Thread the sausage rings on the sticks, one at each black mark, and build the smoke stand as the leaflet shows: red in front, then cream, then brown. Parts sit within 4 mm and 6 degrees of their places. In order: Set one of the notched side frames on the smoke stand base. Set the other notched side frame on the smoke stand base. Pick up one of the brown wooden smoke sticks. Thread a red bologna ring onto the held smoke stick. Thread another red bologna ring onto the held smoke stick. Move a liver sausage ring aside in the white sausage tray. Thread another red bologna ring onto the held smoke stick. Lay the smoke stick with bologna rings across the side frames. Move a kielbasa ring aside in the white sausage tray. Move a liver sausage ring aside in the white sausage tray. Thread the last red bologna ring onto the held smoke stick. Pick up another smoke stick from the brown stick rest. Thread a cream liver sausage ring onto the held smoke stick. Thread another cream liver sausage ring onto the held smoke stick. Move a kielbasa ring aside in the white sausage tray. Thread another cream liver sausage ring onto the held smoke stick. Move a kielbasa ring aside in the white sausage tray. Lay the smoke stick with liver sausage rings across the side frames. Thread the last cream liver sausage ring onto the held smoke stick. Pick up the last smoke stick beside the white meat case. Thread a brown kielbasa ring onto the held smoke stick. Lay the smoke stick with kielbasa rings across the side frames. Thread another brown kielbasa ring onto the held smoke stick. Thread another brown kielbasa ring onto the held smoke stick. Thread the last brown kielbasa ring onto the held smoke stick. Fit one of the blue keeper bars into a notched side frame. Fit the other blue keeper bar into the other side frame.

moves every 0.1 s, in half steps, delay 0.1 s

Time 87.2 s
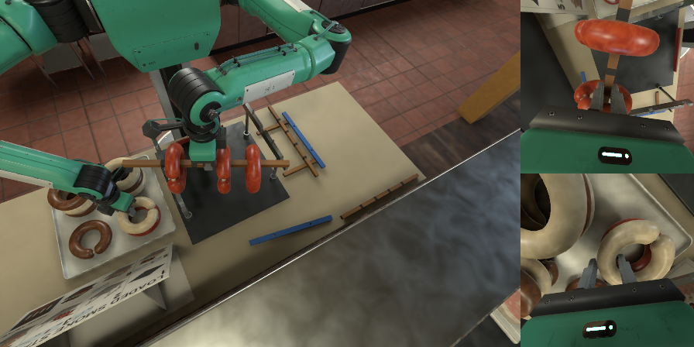C562 R406709321499600500596501473033e325609333 L481636326499600501494499600013e547598389

hold
hold
hold
R496480502
R488464497
R467454486
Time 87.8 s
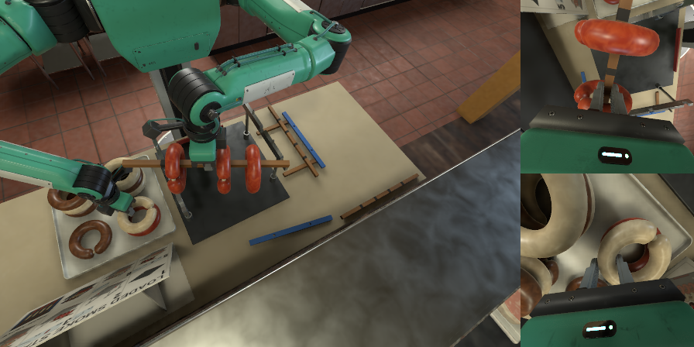C562 R406708321499600500596501473032e324609333 L481636326499600501494499600013e547598389

R442454474e450476536
R421462461e439482550
R407472455e439492554
R402480455e444494554
R410484458e455496547
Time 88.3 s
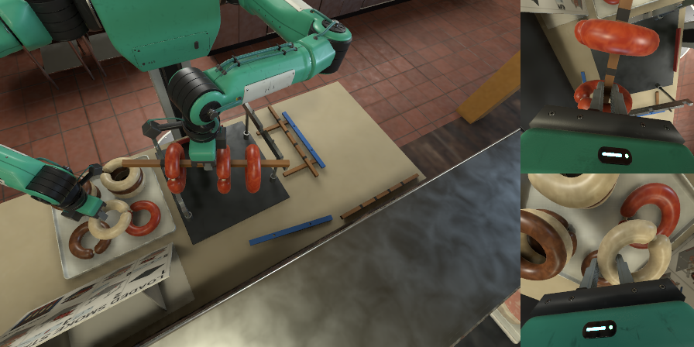C562 R389698312499600500596501473031e310604345 L481636326499600501494499600013e547597389

R430500466e474500530
R450520477e490502511
R474530487
R489528496
R498514501497500499500
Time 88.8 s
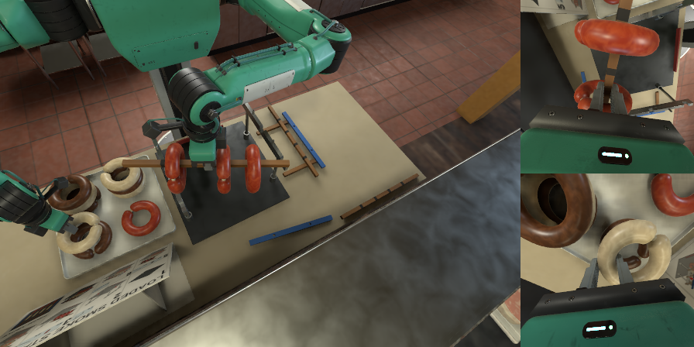C562 R372701303499600500596501473031e303605352 L481636326499600501494499600013e547598389

hold
hold
R502496504
hold
R502498504
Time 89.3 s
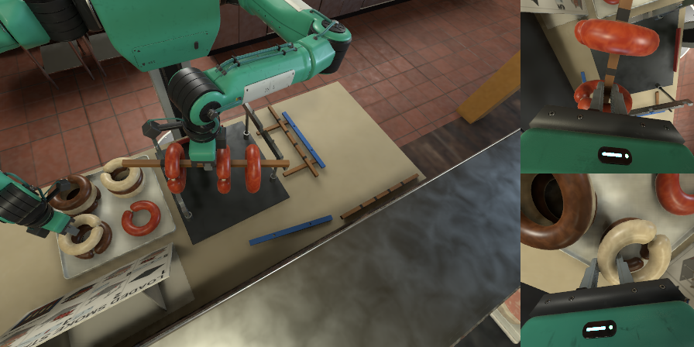C562 R371703303499600500596501473031e303605351 L481636326499600501494499600013e547598389

R500508504
R499520503501500497500
R499522503
R501516502
R499508503
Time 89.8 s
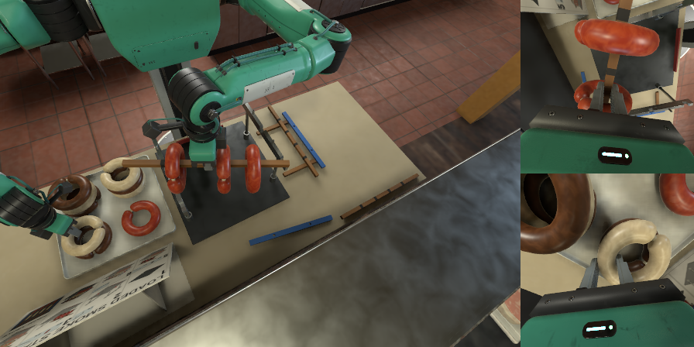C562 R371708303500600500596500473031e304606350 L481636326499600501494499600013e547598389

hold
hold
hold
R502498504500500500519
hold
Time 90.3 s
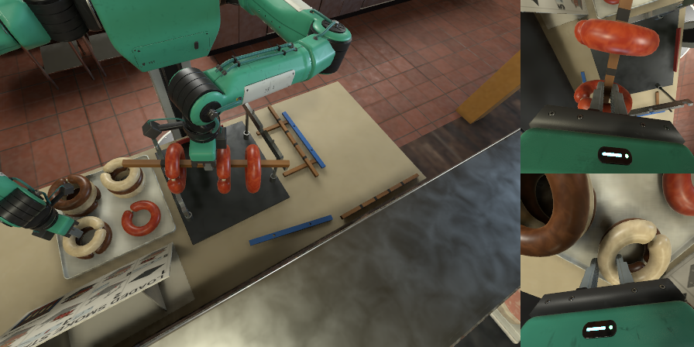C562 R371709303500600500596500473032e305606350 L481636326499600501494499600013e547598389

hold
hold
R501494502
R501478502
R503460503
R514446507502500499500
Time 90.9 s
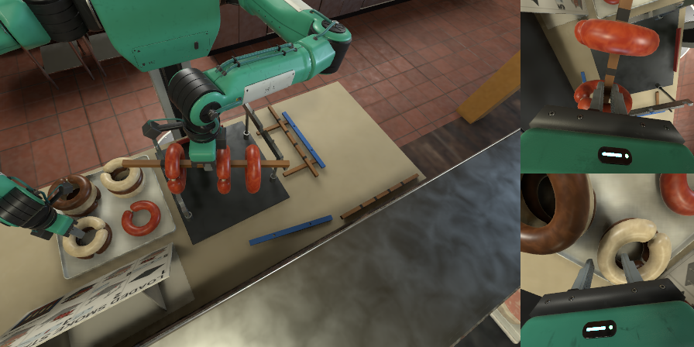C562 R371706303500600500596500473050e304606350 L481636326499600501494499600013e547598389

R532440507506500499500
R563442508511500499500
R588448510517500499500e553484443 Le497498499
R605456513519500498500e570484433
R612468515519500498500e579492428
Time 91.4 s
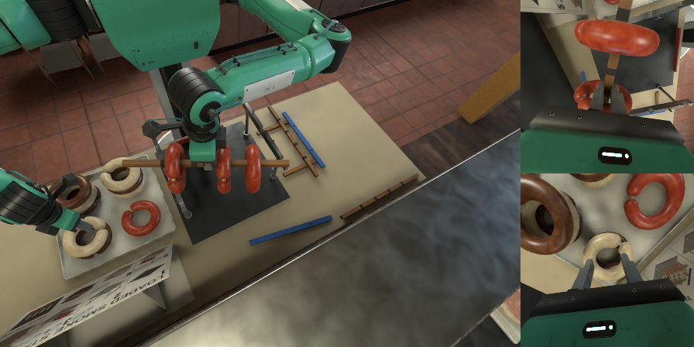C562 R387692304501599510596502473050e309603345 L481636326499600501494499600013e547598389

R613488516521500497500e589502431
R610506515521500497500e596508432
R606524515521500497500e601516438
R600538516519502498500
R579548519513502499500
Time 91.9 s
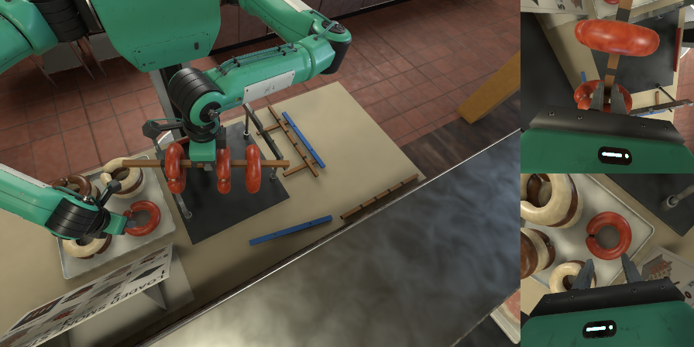C562 R417694308503596529596505473050e333603328 L481636326499600501494499600013e547598389

R555548519508500498500
R530542517
R514532516501500497500
R503516512
hold
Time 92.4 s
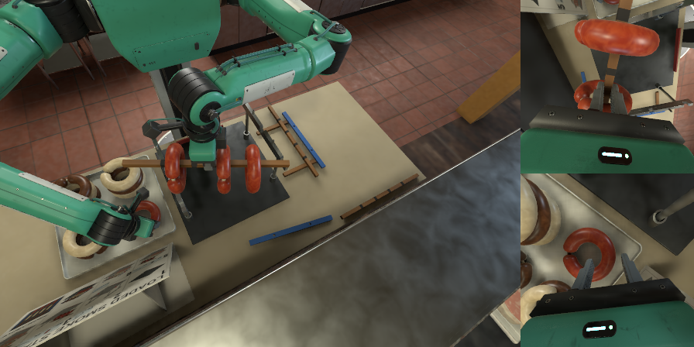C562 R427705312504594535596506473050e346611322 L481636326499600501494499600013e547598389

hold
R502514508501500502500
R501530513
R500536515501500502500
R502532514
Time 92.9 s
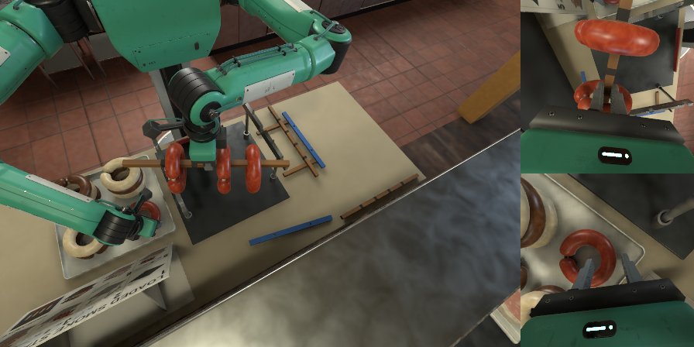C562 R428710314503593536596507473050e347613322 L481636326499600501494499600013e547598389

R503530516
R502524514
R500514509
hold
hold
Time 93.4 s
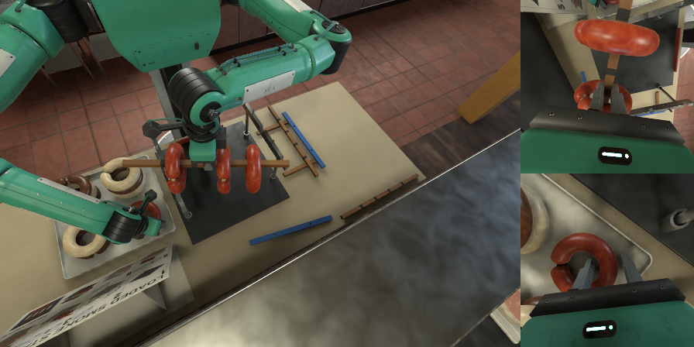C562 R428717316503593536596507473050e349617322 L481636326499600501494499600013e547598389

R502496504500500500460
R502496504501500502460
R499496503500500500462
hold
hold
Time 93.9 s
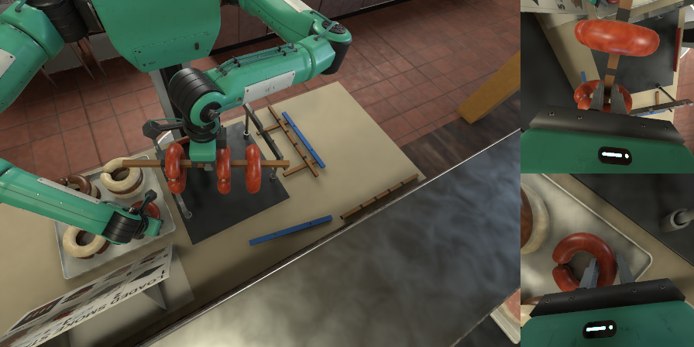C562 R428717316503593536596507473032e349617322 L481636326499600501494499600013e547598389

hold
R502478504
R501454502501504502500
R496426500502510499500
R488404497505520498500e463462510
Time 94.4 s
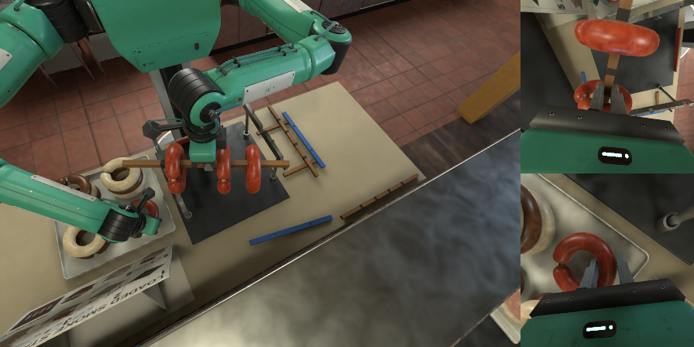C562 R428711316504593536595508471032e348615322 L481636326499600501494499600013e547598389

R481390491511534495500e444460521
R473384488516546491500e432460529
R469384486517550490500
R470382483517552490500
R471380480517554490500
